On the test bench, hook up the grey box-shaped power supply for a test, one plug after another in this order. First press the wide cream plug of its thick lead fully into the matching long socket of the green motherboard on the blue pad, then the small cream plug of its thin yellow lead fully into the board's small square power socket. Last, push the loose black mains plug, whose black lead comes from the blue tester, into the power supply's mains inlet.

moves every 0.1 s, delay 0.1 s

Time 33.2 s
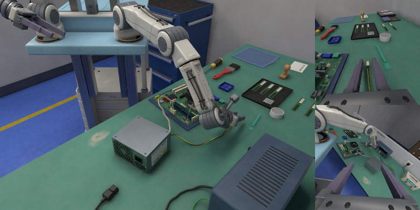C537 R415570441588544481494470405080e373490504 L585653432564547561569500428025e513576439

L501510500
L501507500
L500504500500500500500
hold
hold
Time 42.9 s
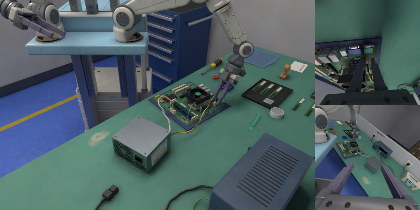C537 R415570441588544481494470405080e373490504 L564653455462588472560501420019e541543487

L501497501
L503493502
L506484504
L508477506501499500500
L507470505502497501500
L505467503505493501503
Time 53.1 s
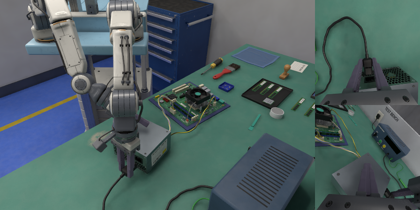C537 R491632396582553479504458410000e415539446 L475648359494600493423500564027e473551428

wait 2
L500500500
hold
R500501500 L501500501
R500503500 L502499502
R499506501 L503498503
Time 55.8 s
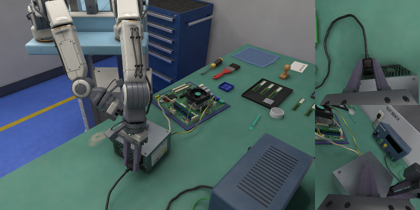C537 R491635396583552479504458410000e416542445 L479647363489598484420501560027e477542432

hold
hold
hold
L503501503
L505501505
L507500508
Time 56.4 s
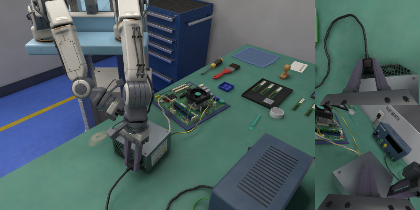C537 R491635396583552479504458410000e416542445 L479647363488598483420501559027e478541432

L508500510
L509501512
L510501513
R500507498 L509501514
L508501514
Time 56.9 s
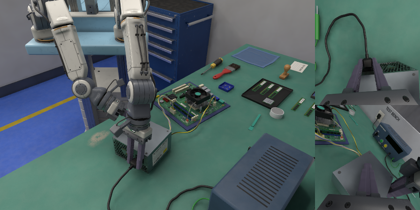C537 R492635396583552480504458409000e416543445 L481647365488598482420502559027e479539433

hold
hold
L502501506
L500501504
L499501503
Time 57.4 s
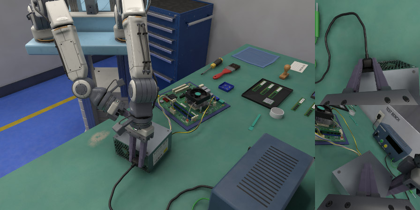C537 R492635396583552480504458409000e416543445 L482647367488598482419502559027e480538434

L499501502
L499501501
R500507498
hold
hold
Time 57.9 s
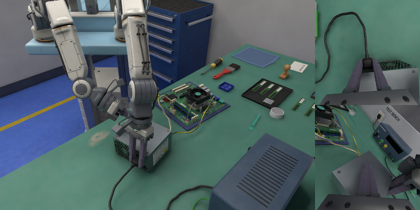C537 R492635396583552480504458409000e416543445 L482647367489598483419501559027e480539434

hold
L498500500
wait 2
R499505498 L499500500
R499503498 L500500500500500500513
R499498498
R498493499500501502510
R493486504 L501496499
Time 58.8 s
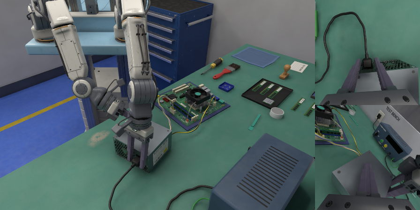C537 R492635396583552480504458409000e416542445 L482647367489598484420501560040e480539434

R488481513500500501523 L501492500
R479477522 L500483499
R471475529500500500521 L499476500
R466475534 L499469500
R466476535500500500507 L499464502500500500508
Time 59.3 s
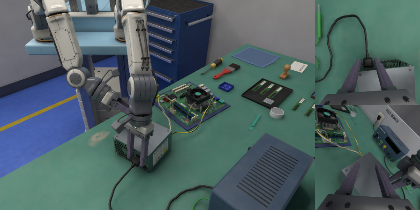C537 R486628401582553479504458409053e412532448 L482643366489598483420501559040e479536435

R473481529 L498461507
R481487521 L498459513500500500517
R490493511 L497459520
R495497505 L498462523500500500503
L498470521
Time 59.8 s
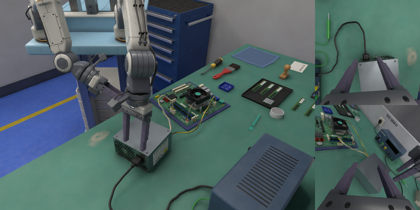C537 R475620412582553479504458409060e407521454 L482627370489598483420501559057e478525441

L499479515
L499489509
hold
hold
hold
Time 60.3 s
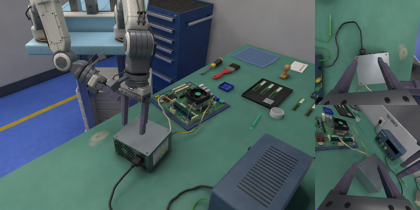C537 R474620413582553479504458409060e406520454 L481618376489598483420501559060e477517448

hold
hold
hold
hold
hold
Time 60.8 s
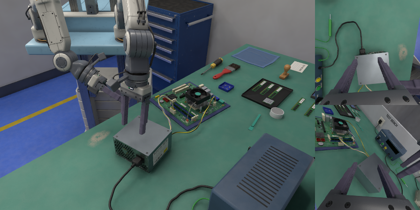C537 R474620413582553479504458409060e406520454 L481618376489598483420501559060e477517448

hold
hold
hold
hold
hold
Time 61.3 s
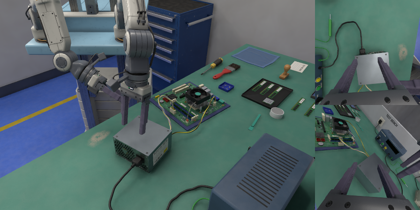C537 R474620413582553479504458409060e406520454 L481618376489598483420501559060e477517448

done
